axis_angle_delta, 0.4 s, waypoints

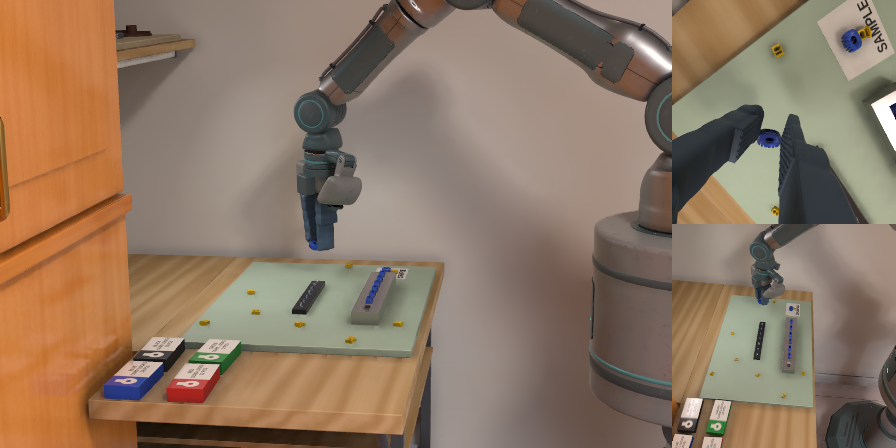R 693 -60 77, 3 -8 -100, -84 53 -7, 22. Base. Camera -243 1725 536, 44 -87 -21, -89 -45 -1

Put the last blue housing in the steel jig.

position: -4.5 4.6 1.8; rotation: -0.58 -0.29 0.76 32.2; gripper: 1.9
base: 0.0 0.0 0.0
